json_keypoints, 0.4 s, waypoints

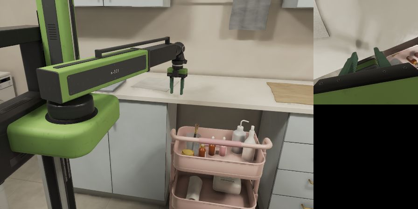R 306 726 945, 0 -1 -100, 98 -20 1, 50. Camera 458 -654 1408, -18 91 -37, 98 20 1
{"arm": {"points": [305.5, 727.4, 1064.9, 272.0, 732.9, 944.6, 340.2, 719.3, 945.1]}}

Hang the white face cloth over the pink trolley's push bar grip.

{"arm": {"points": [228.0, 809.7, 1064.7, 193.7, 815.3, 944.7, 262.2, 803.2, 944.7]}}
